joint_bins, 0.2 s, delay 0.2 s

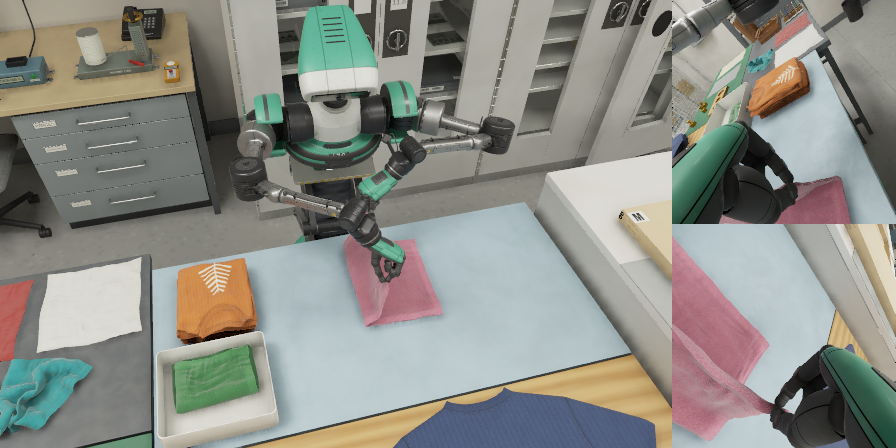R joints 110 17 -86 67 103 -65 -47, 628 35 969, 30 -12 -95, 0 99 -13, 0, tips 15 40 123, 16 55 124, 7 45 64, -10 42 57, -22 41 52. L joints 96 62 -70 135 99 -58 1, 371 38 975, 3 -13 -99, -29 95 -14, 0, tips 15 -40 123, 16 -55 124, 7 -45 63, -10 -43 56, -22 -42 51. Torso joints 175. Base. Camera 1487 -236 2077, -69 12 -71, 17 99 -1

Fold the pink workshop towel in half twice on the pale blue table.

127 117 126 119 127 131 129 0 128 128 128 128 128 128 128 128 128 128 128 128 128 128 128 123 142 129 130 136 130 112 0 128 128 128 128 128 128 128 128 128 128 128 128 128 128 128 126 128 128 128
